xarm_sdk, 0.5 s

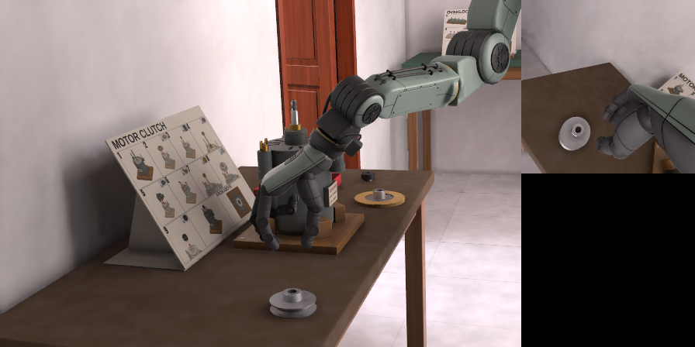R 278 622 114, 0 1 -100, 82 57 0, 36, tips 20 28 149, 30 84 150, 8 84 149, -13 49 79. Camera -480 1599 539, 62 -75 -24, -78 -63 -7
arm.set_servo_cartesian([278.4, 621.7, 113.5, 179.7, -0.3, 124.5])
arm.set_gripper_position(268)
arm.move_thumb(19.9, 28.4, 148.6)
arm.move_index(30.3, 83.9, 150.1)
arm.move_middle(8.3, 83.6, 149.4)
arm.move_ring(-13.5, 48.7, 79.4)

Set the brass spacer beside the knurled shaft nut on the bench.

arm.set_servo_cartesian([333.2, 539.9, 179.5, 180.0, -0.1, 124.5])
arm.set_gripper_position(264)
arm.move_thumb(19.8, 28.5, 148.6)
arm.move_index(30.3, 83.5, 149.6)
arm.move_middle(8.4, 83.7, 149.4)
arm.move_ring(-13.4, 48.7, 79.5)
